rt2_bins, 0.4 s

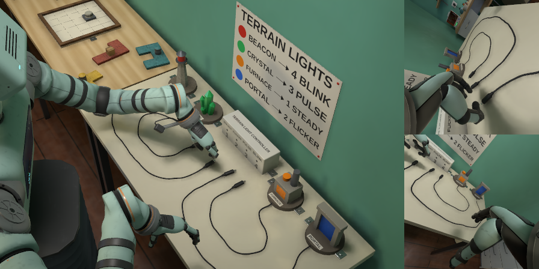R 419 -207 127, 0 0 -100, 100 0 0, 81, tips 13 -10 103, 18 89 104, 3 90 105. L 559 113 51, 20 13 -97, -62 79 -2, 13, tips 14 -21 90, 15 -56 91, 5 -37 62. Base. Camera 379 -807 1110, 12 68 -72, 99 -17 0

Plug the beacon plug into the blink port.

0 128 128 128 128 128 128 0 128 128 128 128 128 128 128 128 128 134 123 122 135 125 101 212 128 128 128 128 128 128 128 128 129 128 128 128
